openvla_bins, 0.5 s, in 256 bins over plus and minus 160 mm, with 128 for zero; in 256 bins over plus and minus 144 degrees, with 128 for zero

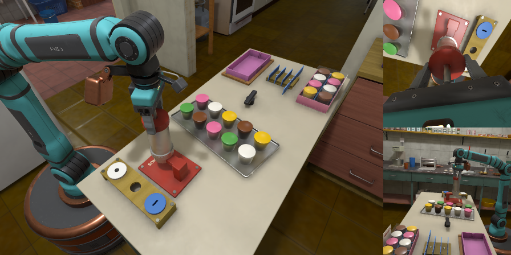R -98 -22 593, 3 69 73, -16 72 -67, 72. Base. Camera 642, -4 -69 -73

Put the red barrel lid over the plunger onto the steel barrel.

128 128 128 127 116 115 203 128 128 128
